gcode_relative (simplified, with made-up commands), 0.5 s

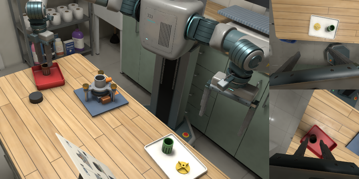R 596 -331 78, 0 0 -100, -14 99 0, 52. L 500 518 168, 0 0 -100, 0 -100 0, 128. Camera 1188 658 777, -63 -47 -62, -63 78 5

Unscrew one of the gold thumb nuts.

T1 G91 G1 X-19.1 Y120.5 Z38.1 A-0.1 B-0.2 C-25.1 S38.0
T2 G91 G1 X0.0 Y0.3 Z-0.2
